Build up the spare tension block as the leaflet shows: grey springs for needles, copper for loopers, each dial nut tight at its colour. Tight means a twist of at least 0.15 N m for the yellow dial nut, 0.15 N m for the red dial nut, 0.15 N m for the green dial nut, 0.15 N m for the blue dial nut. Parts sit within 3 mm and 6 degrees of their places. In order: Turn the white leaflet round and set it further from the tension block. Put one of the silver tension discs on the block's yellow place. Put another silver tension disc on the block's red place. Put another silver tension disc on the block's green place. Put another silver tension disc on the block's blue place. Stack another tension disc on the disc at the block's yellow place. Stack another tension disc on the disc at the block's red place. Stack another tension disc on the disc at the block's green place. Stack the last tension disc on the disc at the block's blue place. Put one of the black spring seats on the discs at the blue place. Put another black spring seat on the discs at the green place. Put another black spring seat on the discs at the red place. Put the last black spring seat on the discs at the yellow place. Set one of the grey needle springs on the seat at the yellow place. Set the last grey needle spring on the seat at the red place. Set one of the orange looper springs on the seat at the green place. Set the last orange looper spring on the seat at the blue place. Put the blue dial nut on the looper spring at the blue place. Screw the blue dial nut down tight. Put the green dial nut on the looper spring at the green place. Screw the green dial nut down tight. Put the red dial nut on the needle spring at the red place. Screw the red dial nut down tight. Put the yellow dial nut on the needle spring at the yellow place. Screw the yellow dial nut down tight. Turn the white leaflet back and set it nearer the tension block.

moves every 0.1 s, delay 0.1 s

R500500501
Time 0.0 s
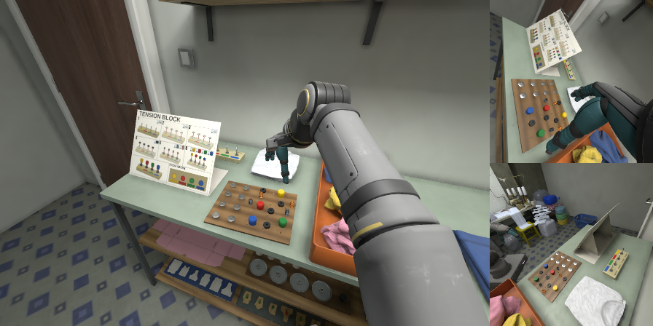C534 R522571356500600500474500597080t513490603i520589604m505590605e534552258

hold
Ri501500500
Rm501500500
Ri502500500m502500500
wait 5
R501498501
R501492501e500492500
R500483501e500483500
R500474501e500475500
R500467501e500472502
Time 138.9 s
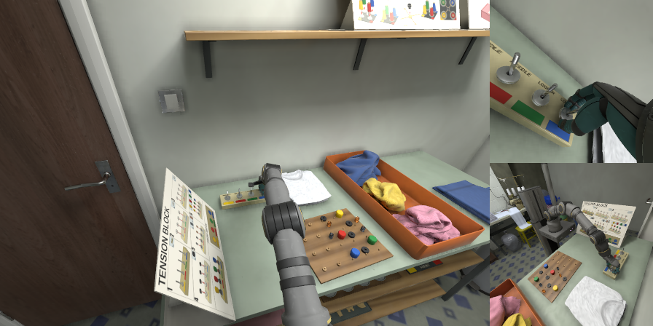C534 R523659432500600500495500600021t512522604i520556605m505556605e524592331

Rt500499500i500501500m500501500
R501498500500498500500t500499500i500501500m500502500
R501488499500498500500t500499500i500502500m500502500
R501475499500500500500t500498500i500502500m500503500
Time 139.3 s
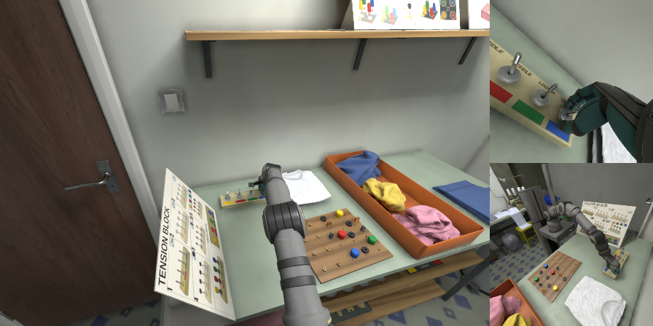C534 R523659432500600500493500600024t512520604i520557605m505558605e524592331

R501461499500505500500t500496500i500504500m500504500
R504454497500511500500t500497500
R514455490500517500500
R527462481500521500500i500501500
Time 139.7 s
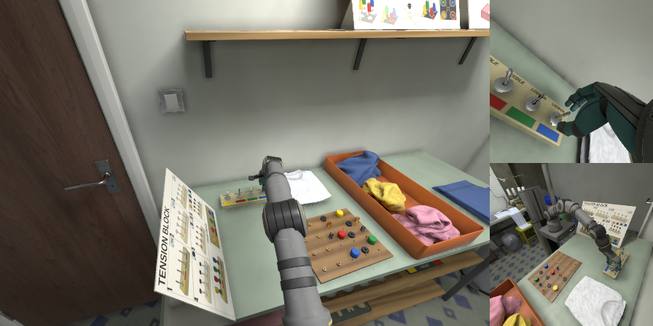C534 R523649432500600500497500600031t512517604i520561605m505562605e523588329

R537474473500523500500e488468477
R543483469500524500500t501499500m501500500e488471477
R546491467500525500500
R548496466500525500500
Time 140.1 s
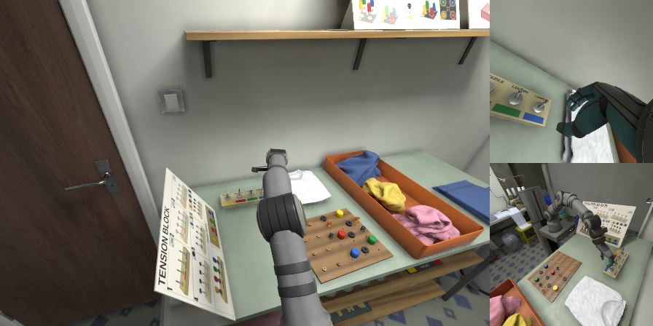C534 R533639425500600500521500598032t512517604i520562605m505562605e520578322

R548499465499525500500
R548500465499524500500
R548500465499524500500
R548500466499524500500
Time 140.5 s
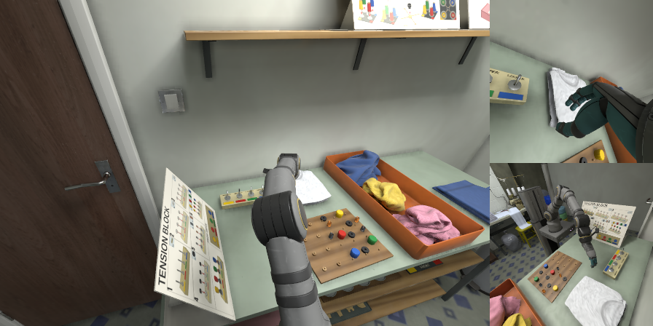C534 R549638413500600500548500588033t513516604i520562605m506562605e517571316

R547500465499524500500
R547500465499524499500
R546500464500525499500
R546500464500525499500
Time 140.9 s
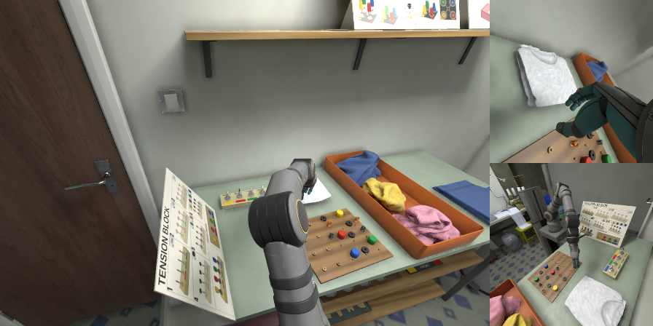C534 R564638402499600500569500572033t513516604i520562605m506562605e516569313

R545500464500525500500
R545500463499524500500
R544500462499524500500
R544500462499524500500
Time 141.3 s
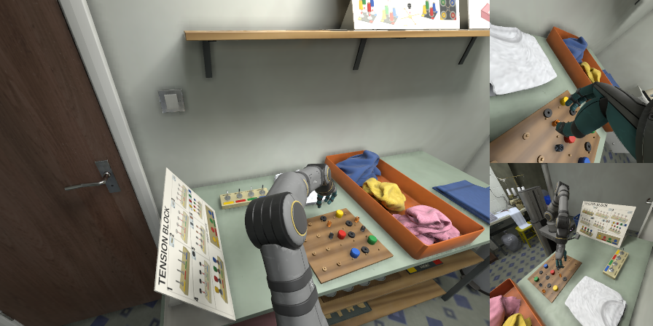C534 R579638390500600500587500550033t513516604i520562605m506562605e515568312

R543500461500524500500
R543500461500524499500
R543500460500524499500e503508510
R542503461499524499500
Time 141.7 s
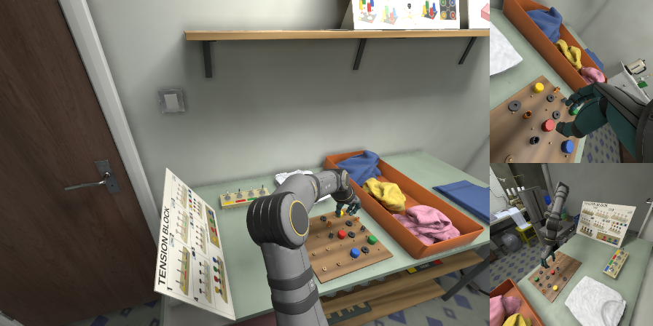C534 R593638377499600501597500524033t513516604i520562605m506562605e516569313

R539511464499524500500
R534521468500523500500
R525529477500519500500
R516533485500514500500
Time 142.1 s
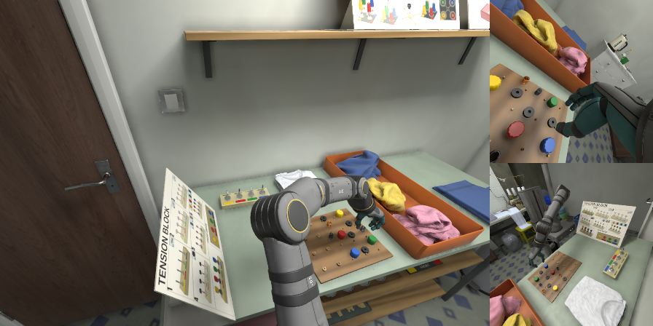C534 R606641365500600500600500497033t513516604i520562605m506562605e518573318

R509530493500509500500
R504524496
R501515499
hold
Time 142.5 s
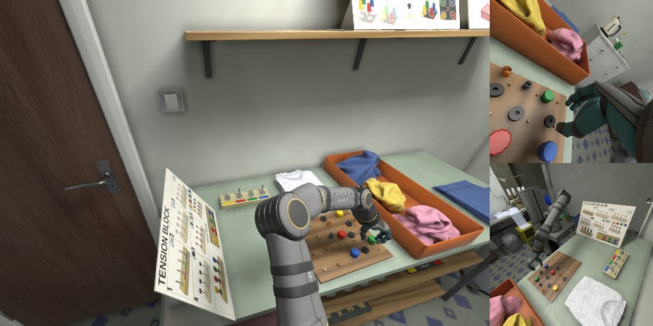C534 R610651361500600500599500484033t513516604i520562605m506562605e520578323

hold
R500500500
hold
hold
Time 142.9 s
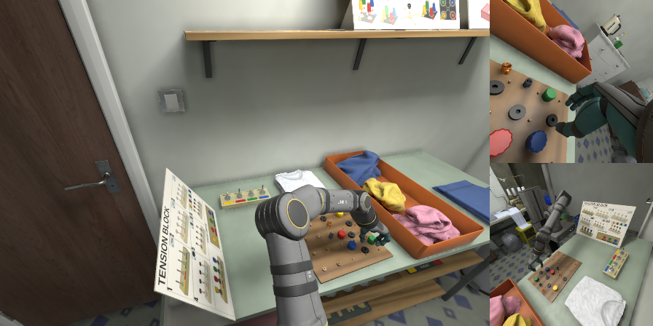C534 R610652361500600500599500484033t513516604i520562605m506562605e520579323

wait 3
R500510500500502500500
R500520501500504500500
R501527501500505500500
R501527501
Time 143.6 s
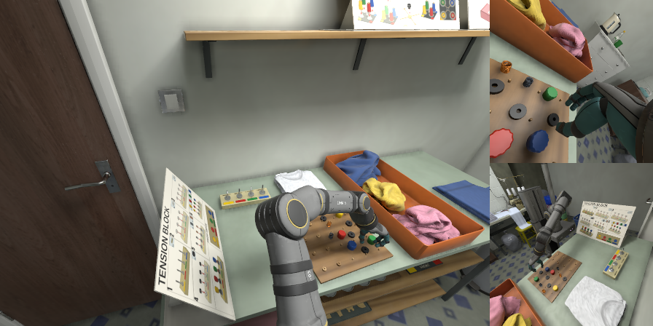C534 R610655361500600500598500482033t513516604i520562605m506562605e520581325

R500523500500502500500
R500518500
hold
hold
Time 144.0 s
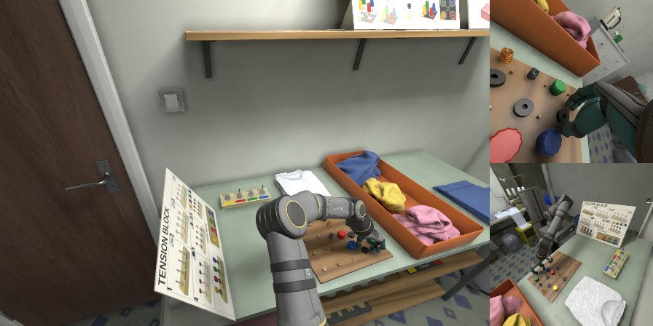C534 R610663361500600500598500479033t513516604i520562605m506562605e521585327

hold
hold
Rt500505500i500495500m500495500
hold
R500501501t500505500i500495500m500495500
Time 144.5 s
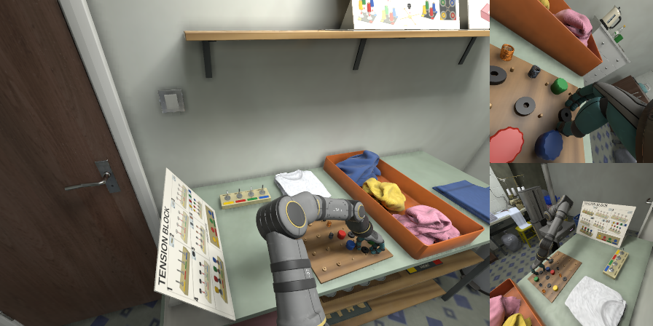C534 R610664361500600500598500479029t513519604i520559605m506561605e521586328

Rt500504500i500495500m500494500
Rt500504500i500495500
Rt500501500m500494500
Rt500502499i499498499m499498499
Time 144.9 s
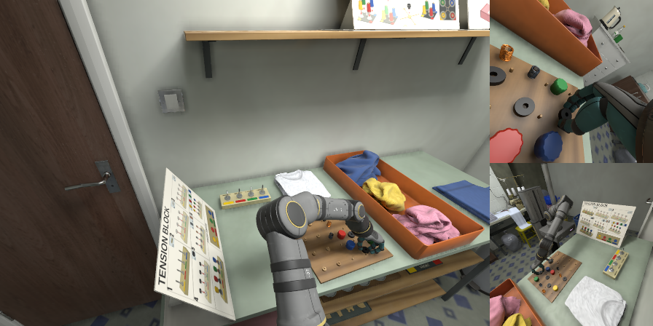C534 R610664361500600500598500479021t513522605i520555606m506558606e521586328

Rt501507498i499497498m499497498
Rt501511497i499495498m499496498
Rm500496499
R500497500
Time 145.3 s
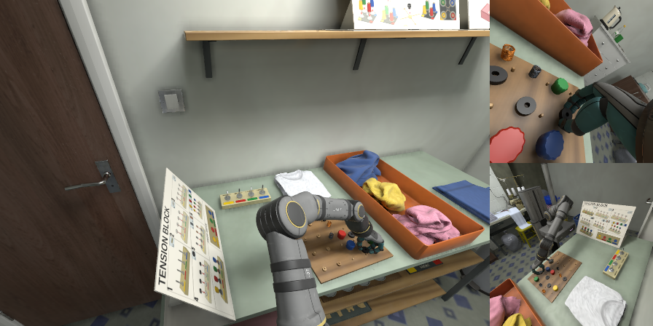C534 R610664361500600500598500479019t513523604i520554605m505555605e521586328

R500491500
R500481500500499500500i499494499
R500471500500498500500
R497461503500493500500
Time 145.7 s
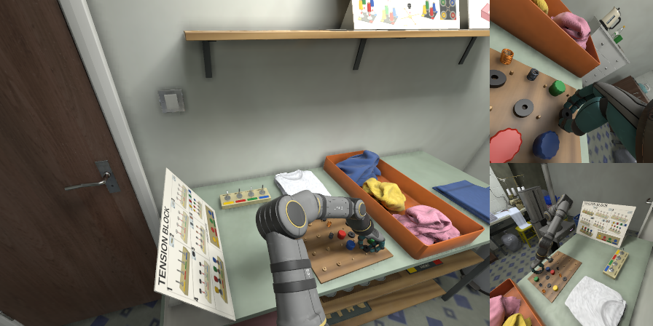C534 R610661361500600500598500480018t513524604i520554605m505555605e521584327

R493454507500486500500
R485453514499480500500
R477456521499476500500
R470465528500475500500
